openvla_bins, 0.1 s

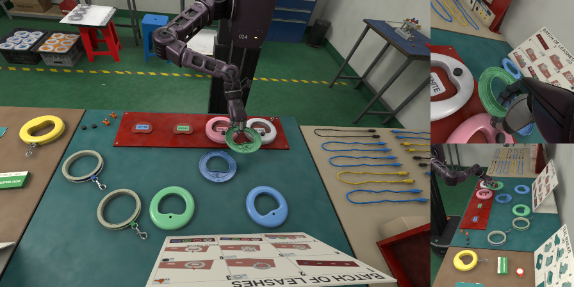R 86 -64 798, -10 64 76, 36 73 -58, 23, tips 13 20 104, 20 55 105, 5 57 105, -9 35 48, -18 35 43. Base. Camera 648, 10 -63 -77

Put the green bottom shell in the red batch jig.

111 122 130 128 131 130 26 128 128 128 128 128 128 128 128 128 128 128 128 128 128 128 128 128 128
